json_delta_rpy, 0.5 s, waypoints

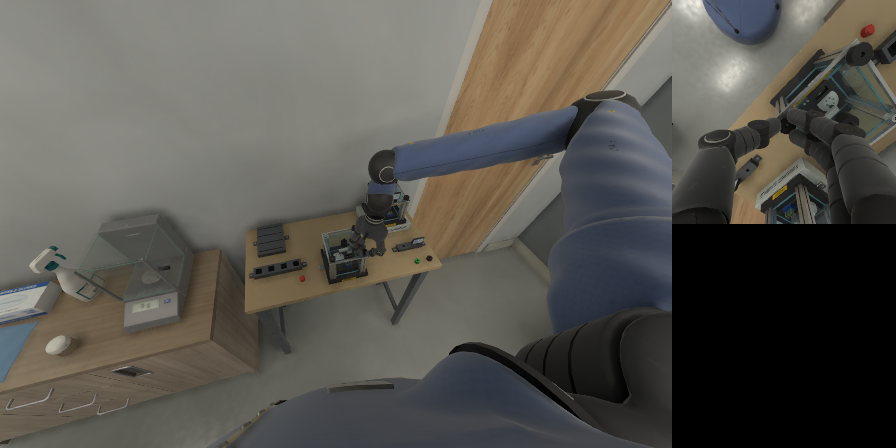R 576 -251 167, 4 4 -100, 76 65 6, 8, tips 0 -15 174, 15 13 176, -15 18 177. Base. Head -14 48. Camera 131 -26 860, 65 -16 -75, -25 -97 0

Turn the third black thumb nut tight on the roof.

{"arm": {"position": {"x": 2.2, "y": -1.5, "z": -2.6}, "rotation": {"roll": 0.1, "pitch": -0.1, "yaw": -1.5}, "grip": 0.00, "thumb": {"thumb_x": 0.0, "thumb_y": 4.9, "thumb_z": -1.9}, "index": {"index_x": 0.0, "index_y": -2.6, "index_z": -0.7}, "middle": {"middle_x": 0.0, "middle_y": -6.6, "middle_z": -2.0}}, "base": {"forward": 0.1, "left": 0.0, "turn_left": 0.0}, "head": {"pan": 0.1, "tilt": 0.0}}
